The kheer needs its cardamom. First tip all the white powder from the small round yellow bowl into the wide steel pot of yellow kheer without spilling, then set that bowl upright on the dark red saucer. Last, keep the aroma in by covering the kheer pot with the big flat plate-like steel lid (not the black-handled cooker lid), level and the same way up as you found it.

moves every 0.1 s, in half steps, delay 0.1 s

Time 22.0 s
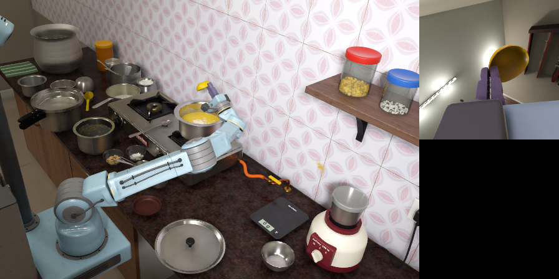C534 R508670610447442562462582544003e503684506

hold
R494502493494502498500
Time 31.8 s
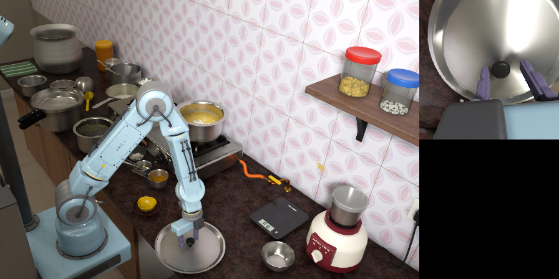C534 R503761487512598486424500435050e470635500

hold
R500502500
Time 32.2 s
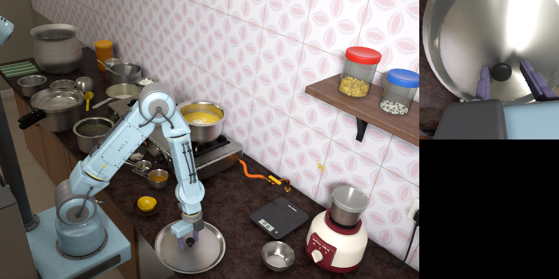C534 R503763487512598486424500435050e471636500

hold
R500500500500500500460
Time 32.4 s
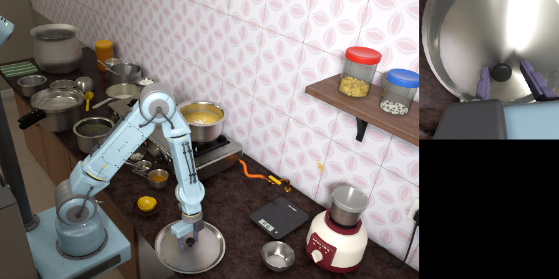C534 R503763487512598486424500435050e471636500

R500500500500500500460
R500500500500500500460
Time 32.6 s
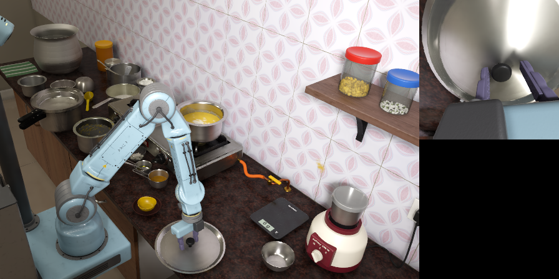C534 R503763487512598486424500435047e471636500

R500500500500500500464
hold
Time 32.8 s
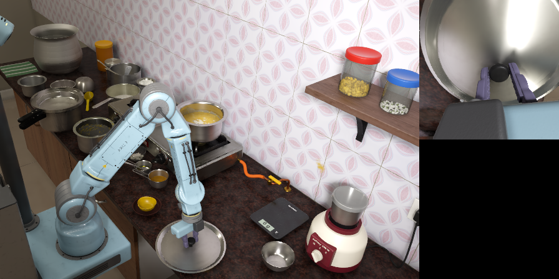C534 R503763487512598486424500435032e471636500

hold
R500496500
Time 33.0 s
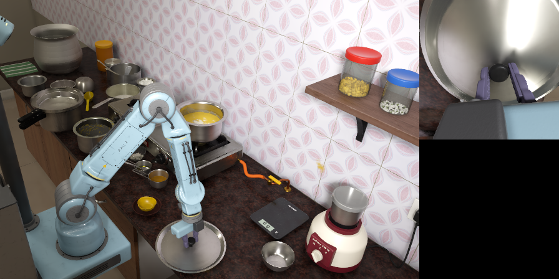C534 R503763487512598486424500435031e471636500

R500490500
R500478500
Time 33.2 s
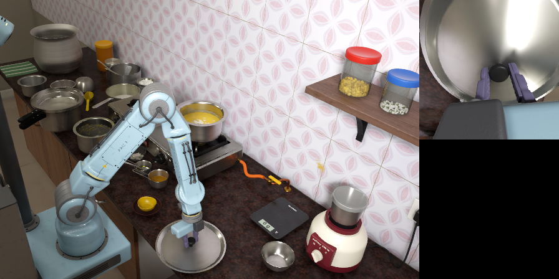C534 R503763487512598486424500435031e471636500

R500462500
R500448500498500499500
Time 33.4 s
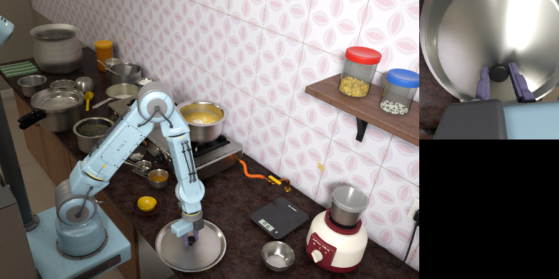C534 R503761487512598486424500435031e469634500

R501446498e457466478
R502452501e462472475
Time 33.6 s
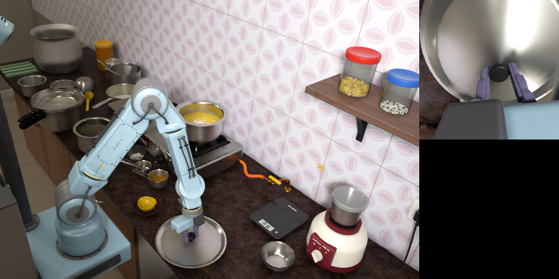C534 R503756487512598486424500435031e465631498

R503466499
R500480500
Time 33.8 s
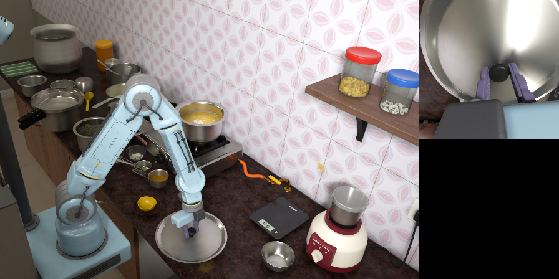C534 R503750487513598485424500435031e461627495

R500492500
hold
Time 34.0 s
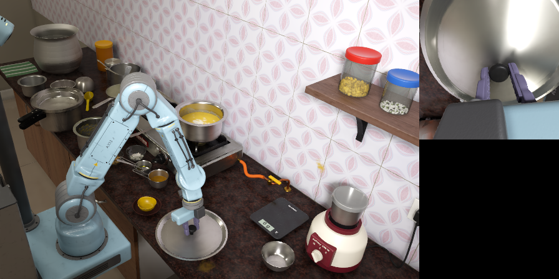C534 R503748487513598485424500435031e459626494

hold
R500498500
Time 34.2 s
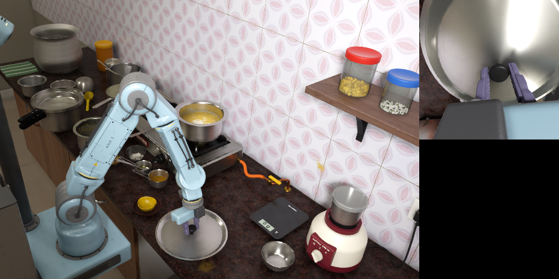C534 R503748487513598485424500435031e458626494

hold
hold
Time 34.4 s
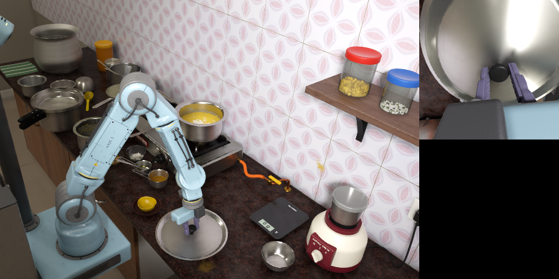C534 R503748487513598486424500435031e458626494

hold
R501500498
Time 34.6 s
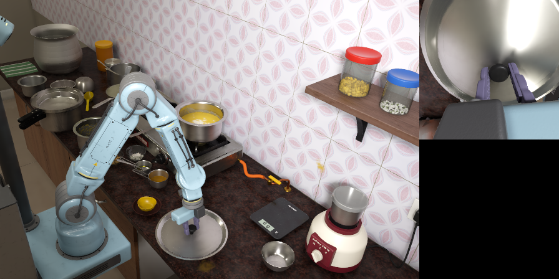C534 R503748487513598486424500435031e458626494

hold
hold
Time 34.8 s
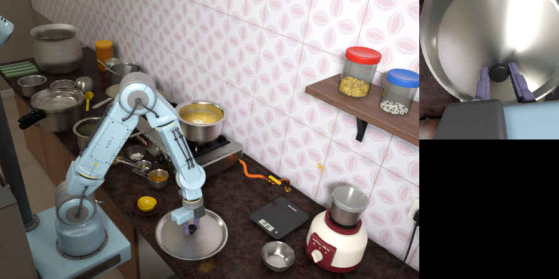C534 R503748487513598485424500435031e459626494

hold
hold
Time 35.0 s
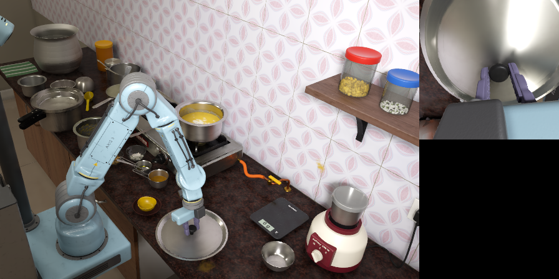C534 R503748487513598486424500435031e459626494

R498490510500496500500
R498480523500492500500
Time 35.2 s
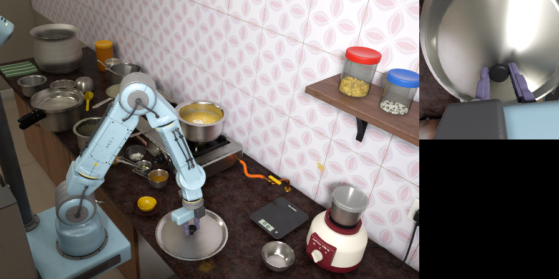C534 R503748487513598486424500435031e459626494

R500466540498486499500
R499454559499480502500
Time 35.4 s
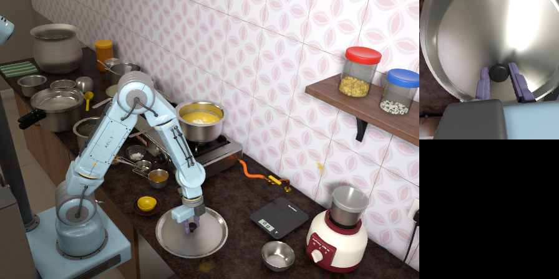C534 R503746489513598486426500433031e457625494

R499442577499474502500
R499434583500470500500
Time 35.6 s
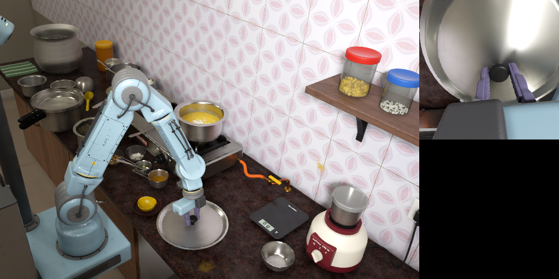C534 R503741495514598486431500428031e452623495

R499432589500468500500
R499430589500468500500
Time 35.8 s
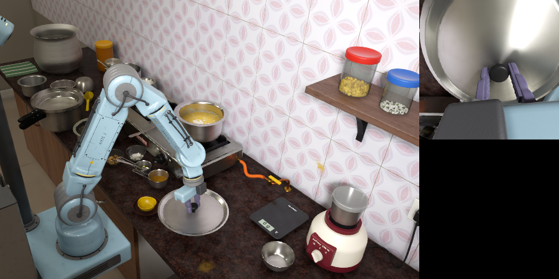C534 R503734504515598488439499421031e447621495

R499432589502468501500
R499432589502468501500
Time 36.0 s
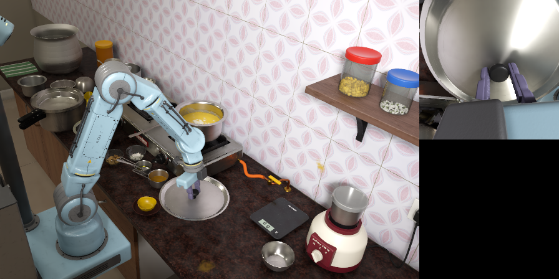C534 R503727514516598489449499414031e443619495

R498432587500468500500
R498432587500470500500
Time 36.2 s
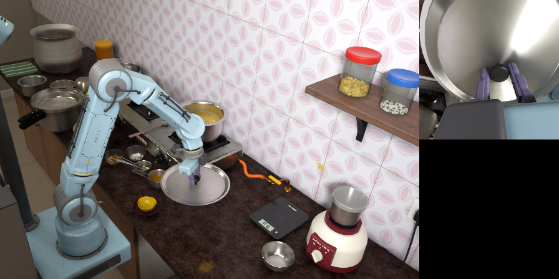C534 R503719524517598492460500408031e440618496

R499432589500470500500
R501432590500468500500
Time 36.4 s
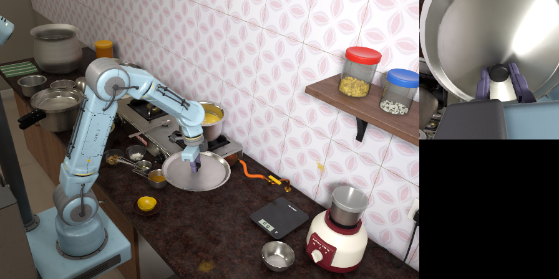C534 R502712533518598494471499404031e438618496

R498438591502468501500
R498448593502468501500
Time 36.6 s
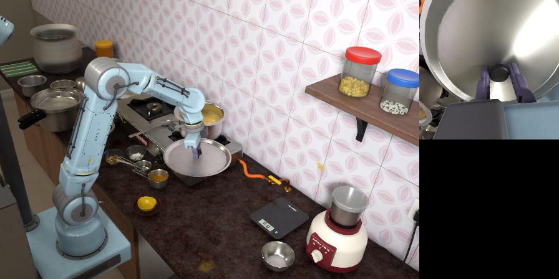C534 R502704543518598496483499402031e437618498

R498464597500470500500
R499480602500470500500
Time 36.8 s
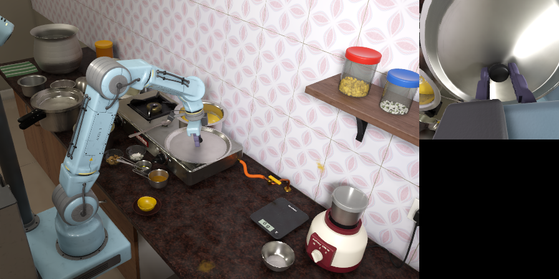C534 R502698553518598499495500400031e439619501

R499492606500470500500
R500500609501470498500
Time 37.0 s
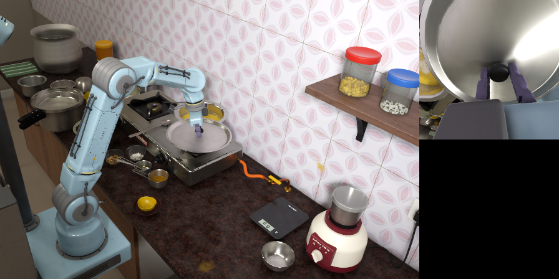C534 R502696564518598500506499400031e441621506

R498502610503468499500
R498502610502468501500e540544560
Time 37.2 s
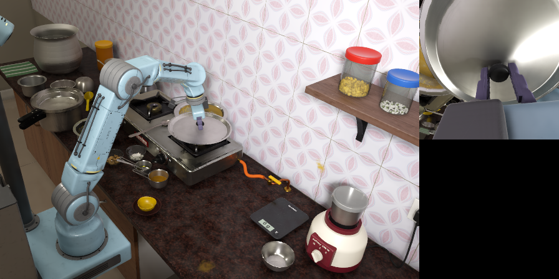C534 R502696576518598502518499402031e445625512

R498502610500470500500
R500504611500472500500
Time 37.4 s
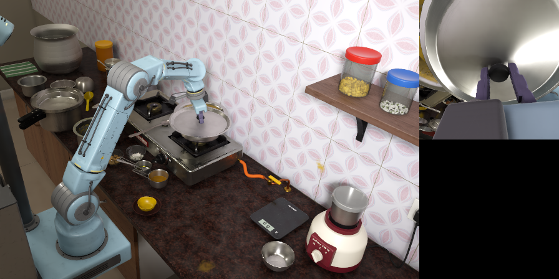C534 R501696588518598505530500405031e449629519

R497506606502474501500
R499510594502478501500
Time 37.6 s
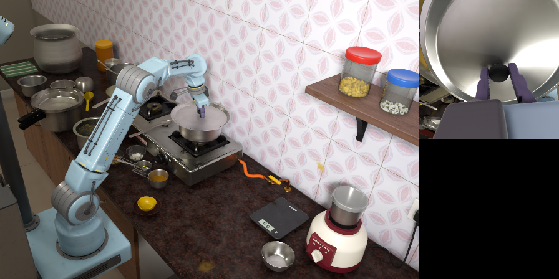C534 R501696600517598506540499408031e453636527

R500514575501486498500
R499514559501492498500
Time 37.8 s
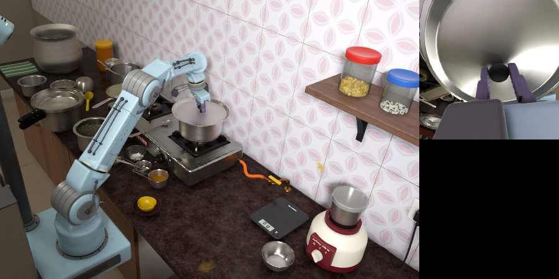C534 R501697611516598508548500412031e455643535

R501512539
R501508520
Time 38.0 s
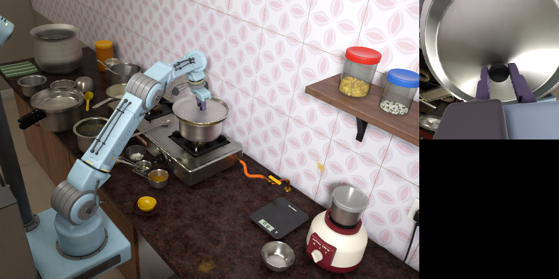C534 R501699617516598509550499414031e455648541

R500502506
hold
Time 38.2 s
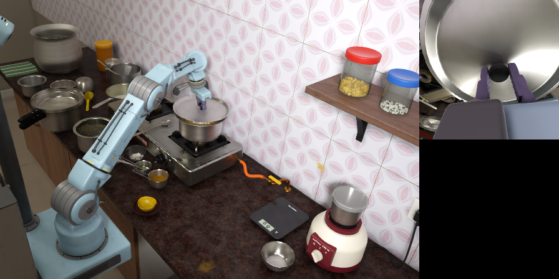C534 R501700620516598509551500414031e456651543

hold
hold
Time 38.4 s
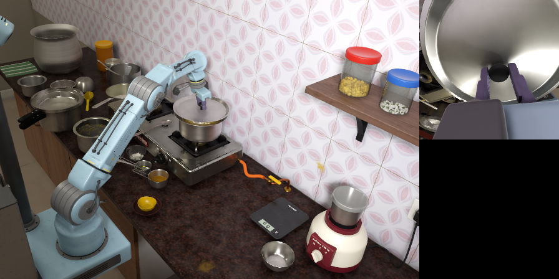C534 R501700620516598509551500414031e456651543

hold
hold
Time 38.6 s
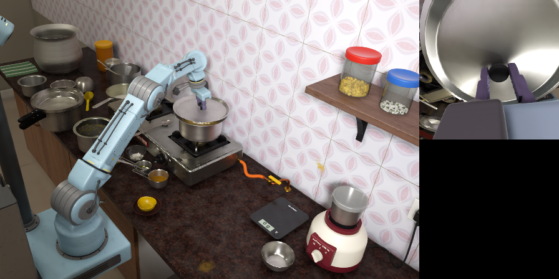C534 R501700620516598509551500414031e456651543

R498500499
R498504499
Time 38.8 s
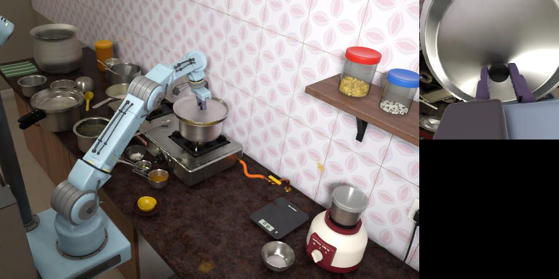C534 R501700620516598509551500414031e456651543

R498506499
R498508499
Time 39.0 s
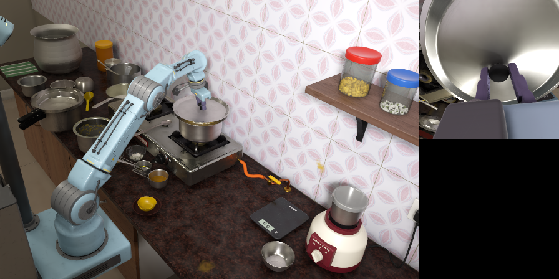C534 R501701620516598509551500414031e456651543

R500508500
R500510500
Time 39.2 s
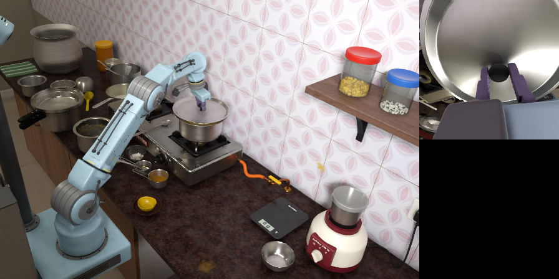C534 R501702620516598509551500414031e456651543

R500510500
R500498500
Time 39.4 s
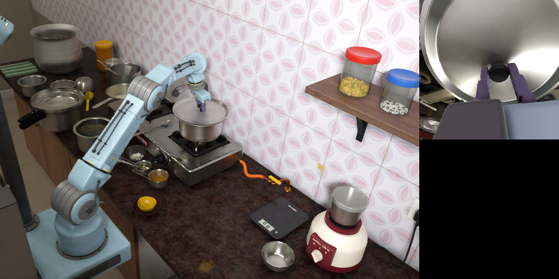C534 R501702620516598509551500414031e456651543

hold
hold
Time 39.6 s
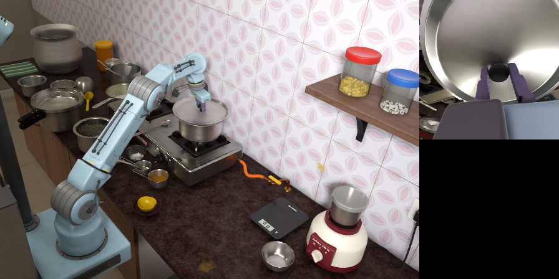C534 R501702620516598509551500414031e456651543

hold
hold
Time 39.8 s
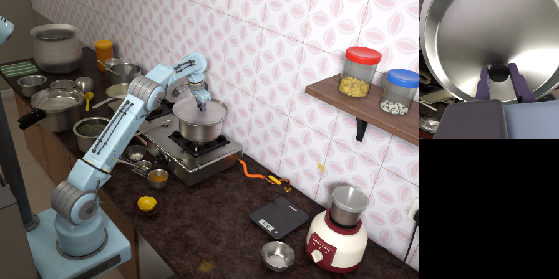C534 R501702620516598509551500414031e456651543

hold
hold
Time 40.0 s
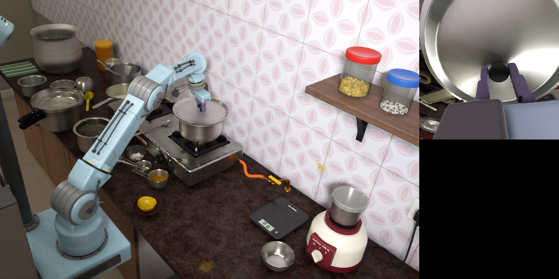C534 R501702620516598509551500414031e456651543

R500500500500500500521
hold
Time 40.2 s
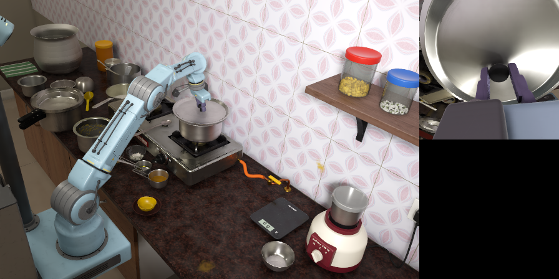C534 R501702620516598509551500414031e456651543

R498500499
hold
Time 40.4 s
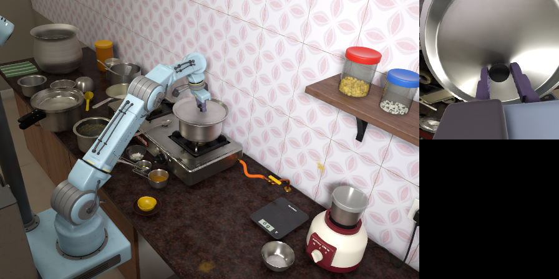C534 R501702620516598509551500414040e456651543

hold
hold
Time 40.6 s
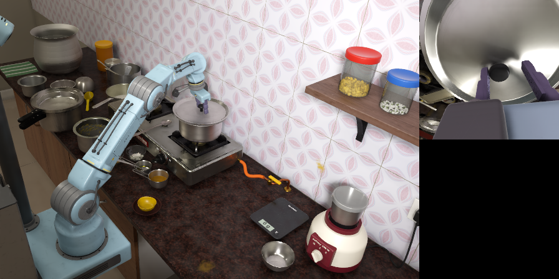C534 R501702620516598509551500414052e456651543

hold
hold
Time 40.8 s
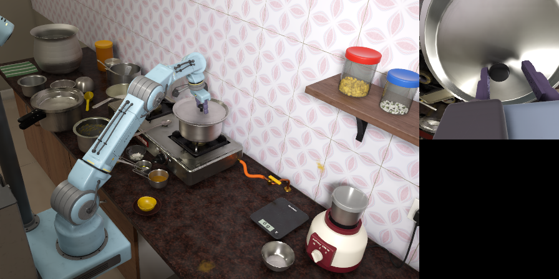C534 R501702620516598509551500414052e456651543

R500494500
R498484499
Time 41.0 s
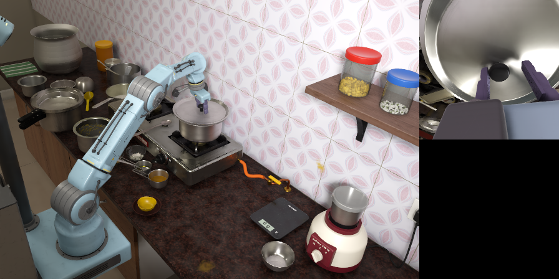C534 R501702620516598509551500414052e456651543

R491468495
R482450485
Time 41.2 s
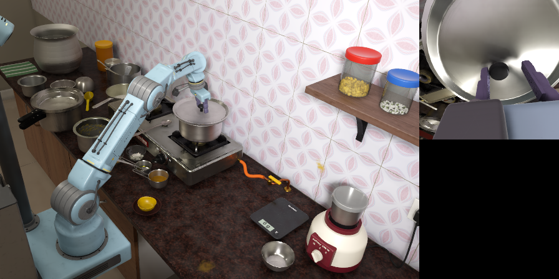C534 R501701620516598509551500414052e456650543

R472438466
R463434444
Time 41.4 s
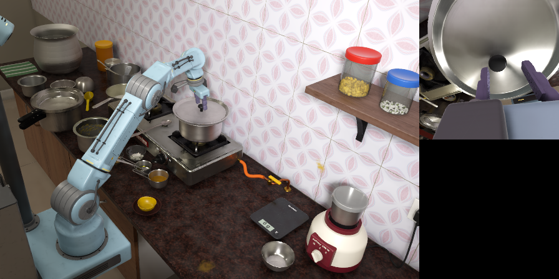C534 R499696619516598509551500414052e454648541

R458438429
R457442426
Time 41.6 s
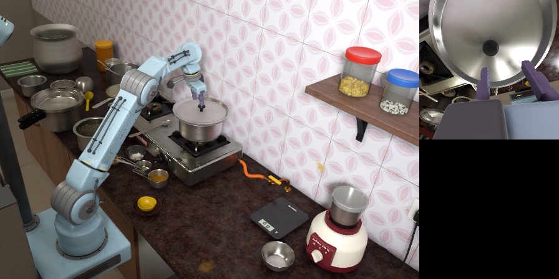C534 R495689613516598509551500414052e451640535

R463452437
R472464454
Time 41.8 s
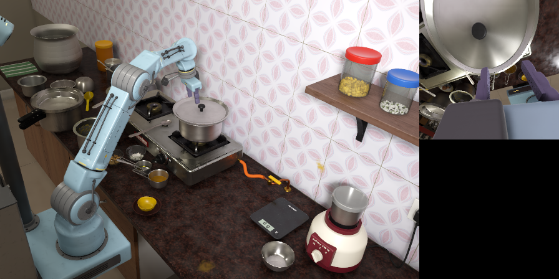C534 R490682605516598510551500414052e446633527

R484482473
R495494492
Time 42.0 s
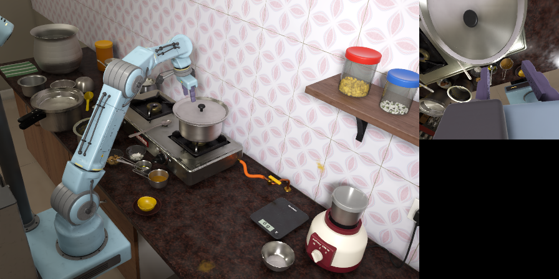C534 R487678599517598510551500414052e443628522

hold
hold
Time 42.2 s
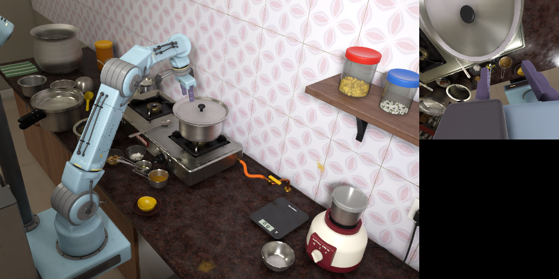C534 R486677598516598509551500414052e442627520

hold
hold
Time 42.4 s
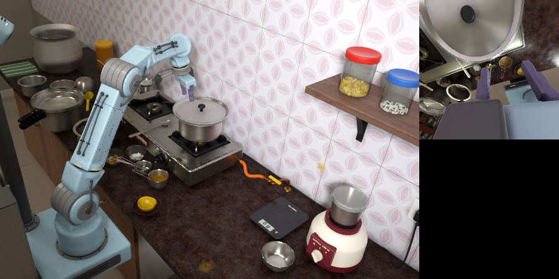C534 R486677598516598509551500414052e442627521

hold
hold
